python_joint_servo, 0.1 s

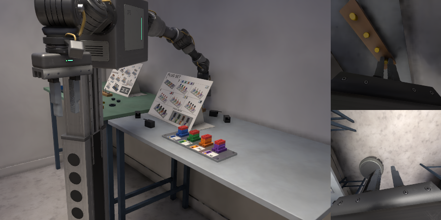R joints 41 120 -53 127 -70 13 -47, 201 -596 342, 0 1 -100, -44 -90 0, 28. L joints 63 70 -122 51 -36 24 21, 326 749 35, 0 0 -100, 91 41 0, 11. Torso joints 915. Base. Camera 557 -1112 503, -24 93 -26, 97 26 2
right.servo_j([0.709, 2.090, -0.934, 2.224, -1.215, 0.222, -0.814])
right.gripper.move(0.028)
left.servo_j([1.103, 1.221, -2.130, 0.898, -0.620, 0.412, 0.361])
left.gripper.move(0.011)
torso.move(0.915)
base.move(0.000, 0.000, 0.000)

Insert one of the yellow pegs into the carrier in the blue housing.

left.servo_j([1.106, 1.223, -2.131, 0.900, -0.622, 0.411, 0.360])
left.gripper.move(0.000)
base.move(0.000, 0.000, -0.001)
